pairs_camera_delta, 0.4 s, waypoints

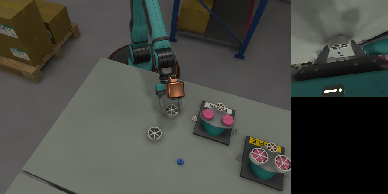R 117 53 1032, 16 97 16, 97 -19 15, 70. Camera 884, 0 -59 -80

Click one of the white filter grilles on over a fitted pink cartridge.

position x=+1 y=+0 z=+1 rotation rx=-0.1 ry=+0.0 rz=+0.0 grip=-40
